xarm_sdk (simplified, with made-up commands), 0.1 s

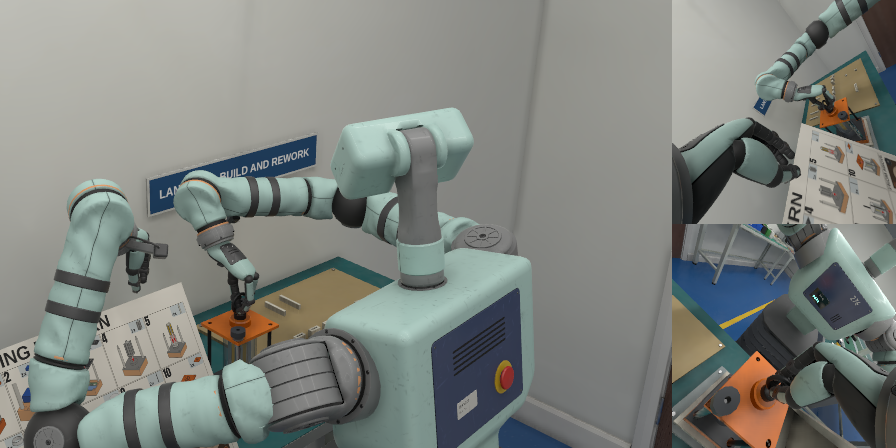R 439 -36 187, 0 0 -100, -100 8 0, 0, tips 13 33 104, 20 42 106, 5 43 105. L 424 200 324, 10 -14 -98, -58 80 -17, 9, tips 13 -29 105, 18 -50 105, 4 -50 106. Base. Camera -573 1013 957, 57 -73 -39, -78 -63 5
right.set_servo_cartesian([438.9, -36.2, 187.1, -179.8, 0.2, -94.3])
right.set_gripper_position(0)
right.move_thumb(12.8, 32.6, 104.4)
right.move_index(20.3, 42.0, 105.6)
right.move_middle(5.1, 43.5, 105.2)
left.set_servo_cartesian([423.5, 199.6, 324.4, -170.0, 0.1, -144.1])
left.set_gripper_position(90)
left.move_thumb(12.9, -29.0, 104.8)
left.move_index(17.7, -50.3, 105.5)
left.move_middle(3.5, -49.9, 105.6)
base.move(0.0, 0.0, 0.0)

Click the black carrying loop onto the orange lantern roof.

right.set_servo_cartesian([441.6, -36.7, 174.9, -179.9, 0.0, -94.4])
right.move_thumb(13.6, 39.8, 102.6)
right.move_index(19.1, 37.4, 104.1)
right.move_middle(4.6, 37.8, 103.1)
left.set_servo_cartesian([425.4, 200.0, 323.5, -170.2, 0.1, -144.1])
left.set_gripper_position(88)
left.move_index(17.7, -50.4, 104.9)
left.move_middle(3.6, -49.8, 105.6)
base.move(0.1, 0.1, 0.0)
